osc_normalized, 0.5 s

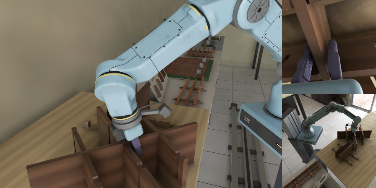R 629 145 115, -25 -7 -97, -25 97 0, 26. Base. Camera 720 646 482, -18 -90 -39, -98 20 0

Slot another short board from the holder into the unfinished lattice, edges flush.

[-0.020, -0.157, 0.393, 0.000, -0.004, 0.100, 0.29, 0.000, 0.000, 0.000]
